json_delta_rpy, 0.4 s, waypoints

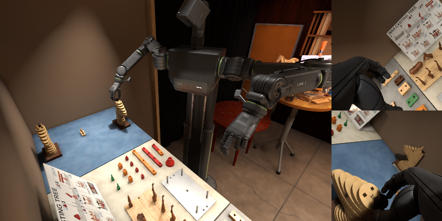R 145 -563 229, 0 0 -100, 100 -8 0, 29, tips 13 19 104, 20 61 105, 5 59 105, -9 34 55, -18 33 50. L 502 300 421, 0 0 -100, -92 39 0, 53, tips 12 -7 105, 20 -72 105, 5 -72 105, -8 -33 55, -18 -33 50. Base. Camera 947 326 789, -74 -44 -51, -50 87 -2

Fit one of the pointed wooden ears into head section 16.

{"right": {"position": {"x": 67.1, "y": 6.6, "z": 26.8}, "rotation": {"roll": 0.0, "pitch": 0.1, "yaw": 3.3}, "grip": 0.18, "thumb": {"thumb_x": 1.0, "thumb_y": 12.0, "thumb_z": -2.3}, "index": {"index_x": -0.4, "index_y": -7.4, "index_z": -0.9}, "middle": {"middle_x": -0.1, "middle_y": -5.6, "middle_z": -0.9}, "ring": {"ring_x": 0.0, "ring_y": 0.0, "ring_z": -1.6}, "little": {"little_x": 0.2, "little_y": 0.0, "little_z": -0.6}}, "left": {"position": {"x": -0.6, "y": 0.5, "z": 0.2}, "grip": 0.65, "thumb": {"thumb_x": 0.0, "thumb_y": 0.2, "thumb_z": 0.0}, "index": {"index_x": 0.0, "index_y": -0.4, "index_z": 0.0}, "middle": {"middle_x": 0.0, "middle_y": -0.1, "middle_z": 0.0}, "ring": {"ring_x": 0.0, "ring_y": 0.0, "ring_z": 0.3}, "little": {"little_x": 0.5, "little_y": 0.0, "little_z": -0.8}}}
